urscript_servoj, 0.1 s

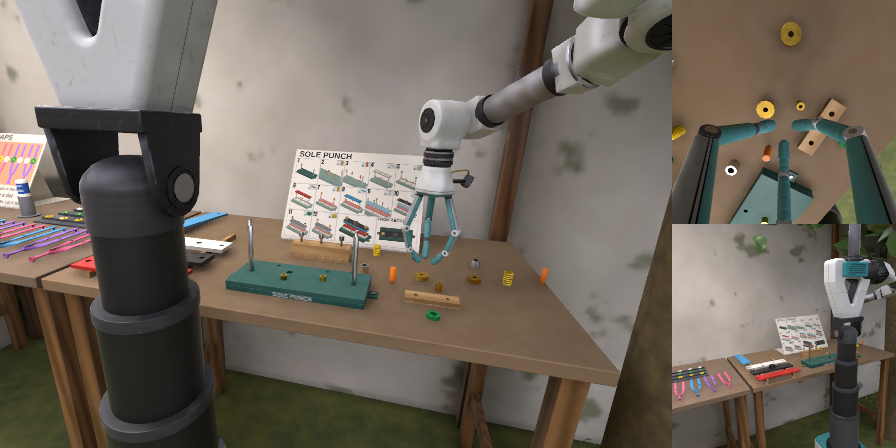R joints 57 72 -82 102 -106 69 30, 412 -356 73, 0 0 -100, -100 -3 0, 24, tips 0 -19 200, 16 9 199, -15 9 199. Torso joints 488. Base. Camera -311 -327 351, 93 23 -29, 25 -97 4
servoj([0.9986, 1.2535, -1.4324, 1.7818, -1.8455, 1.2098, 0.5320])
rq_move(220)
set_thumb([0.000, -0.019, 0.200])
set_index([0.016, 0.009, 0.199])
set_middle([-0.015, 0.009, 0.199])
set_torso([0.488])
set_base([0.000, 0.000, 0.0000])

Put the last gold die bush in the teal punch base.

servoj([0.9537, 1.2964, -1.4417, 1.7349, -1.8335, 1.1396, 0.4521])
set_index([0.016, 0.010, 0.199])
set_middle([-0.016, 0.009, 0.199])
set_base([0.000, 0.000, -0.0002])
